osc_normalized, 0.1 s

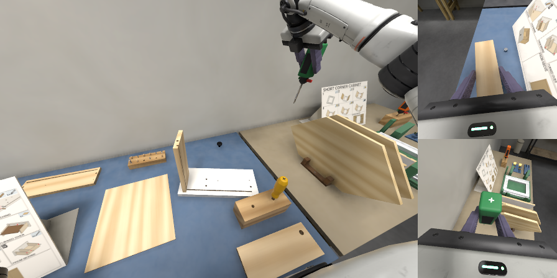R 581 -559 442, 12 -70 -70, -99 -17 0, 42. L 218 493 57, -19 68 -71, 96 27 0, 68. Base. Camera 151 -26 566, 73 -23 -64, -30 -95 0

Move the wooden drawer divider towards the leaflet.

[0.000, 0.000, 0.000, 0.000, 0.000, 0.000, 0.50, 0.001, 0.000, -0.062, 0.000, 0.000, 0.000, 0.09, 0.000, 0.000, 0.000]
